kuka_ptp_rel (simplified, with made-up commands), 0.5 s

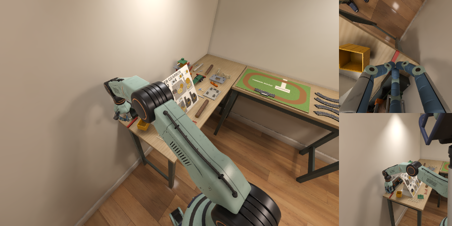R joints -15 56 53 -2 63 -11, 634 176 80, 0 0 -100, 89 46 0, 3, tips 0 -10 147, 8 5 147, -9 5 147. Torso joints 289. Base. Camera 41 174 719, 59 -31 -74, -46 -89 0

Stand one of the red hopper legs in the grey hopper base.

PTP_REL {A1 -0.63, A2 3.70, A3 -2.16, A4 -2.75, A5 -1.77, A6 -1.93}
GRIP(31.8)
SET_thumb({thumb_x 0.0, thumb_y -14.6, thumb_z 0.0})
SET_index({index_x 14.3, index_y 7.8, index_z 0.4})
SET_middle({middle_x -14.2, middle_y 7.5, middle_z 0.5})
